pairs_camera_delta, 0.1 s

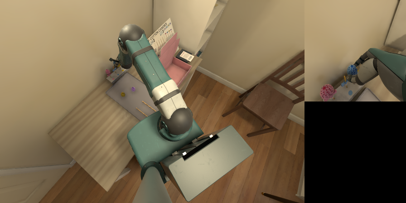R -293 -314 998, -64 21 74, 16 -90 40, 16, tips 15 24 124, 16 67 125, 6 44 67. Base. Head -30 66. Camera 943, 0 -41 -91

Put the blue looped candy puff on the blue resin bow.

position x=+1 y=+3 z=+7 rotation rx=+0.0 ry=-0.1 rz=+0.1 grip=-15 thumb thumb_x=+1 thumb_y=+4 thumb_z=-1 index index_x=+1 index_y=-5 index_z=-1 middle middle_x=+0 middle_y=+0 middle_z=+0 | base forward=+0 left=+0 turn_left=+0.0
